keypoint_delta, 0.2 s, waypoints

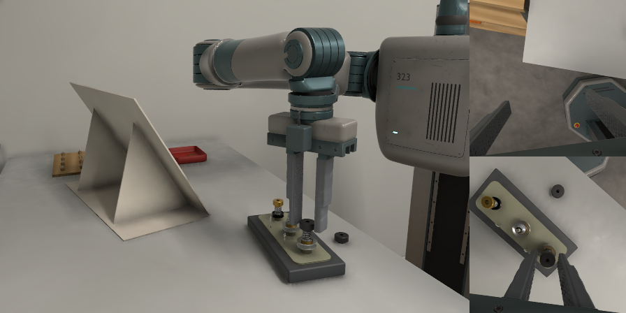R 113 277 637, 0 100 0, 77 0 -64, 34. L 403 164 467, 0 100 0, -62 0 78, 128. Base. Camera 361, 0 26 97, 100 1 0

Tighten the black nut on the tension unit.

R500500499488499469513499534 L499500501501500499501499499 B500499500
